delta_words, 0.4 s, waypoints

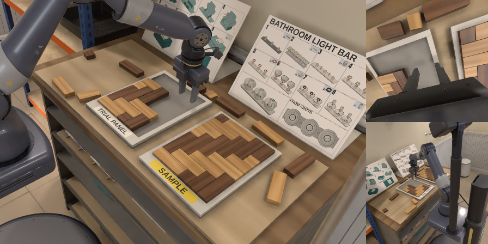R 69 659 910, -1 100 8, 67 7 -74, 43. Base. Camera 741, 5 65 76, 100 -8 0

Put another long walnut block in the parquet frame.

R right 151 up 6 near 59 cw 2 tipright 5 B500500500
